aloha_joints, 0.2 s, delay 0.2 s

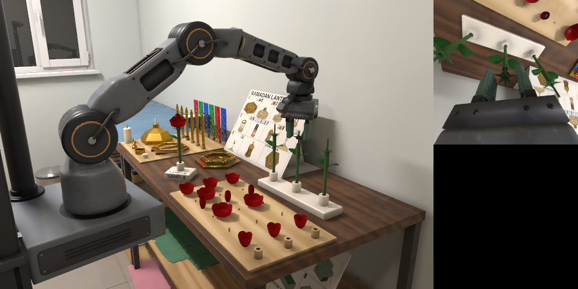R joints 11 48 61 0 71 -34, 636 -110 209, 0 0 -100, -39 92 0, 39. Torso joints 586. Base. Camera -167 -760 476, 58 76 -28, 79 -61 -2
[0.190, 0.834, 1.071, 0.004, 1.233, -0.588, 0.42, 0.586, 0.000, 0.000, 0.000]

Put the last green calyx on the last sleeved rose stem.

[0.188, 0.845, 1.100, 0.001, 1.187, -0.585, 0.38, 0.586, 0.000, 0.000, 0.000]
